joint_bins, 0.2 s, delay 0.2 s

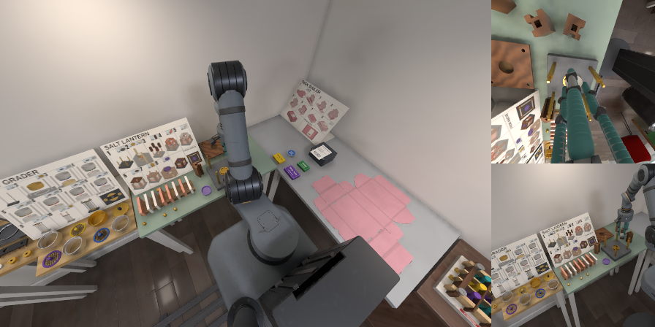R joints -4 22 30 118 -10 37 13, 528 -97 149, 0 -1 -100, -65 -76 0, 36. Torso joints 875. Base. Camera 2 131 839, 50 -31 -81, -52 -85 0

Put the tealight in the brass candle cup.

121 129 142 132 133 107 139 56 128 128 128 128
